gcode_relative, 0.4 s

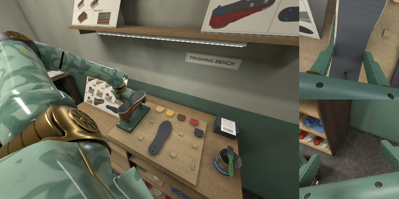R 310 -425 66, 60 53 -61, 77 -60 24, 110. L 329 564 192, 27 13 -96, 40 -91 -1, 54. Base. Head 52 37. Camera 110 68 616, 49 62 -61, 78 -62 0

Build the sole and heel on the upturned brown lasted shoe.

T2 G91 G1 X0.9 Y-0.7 Z3.5 A-0.2 B0.1 C0.2 S68.7
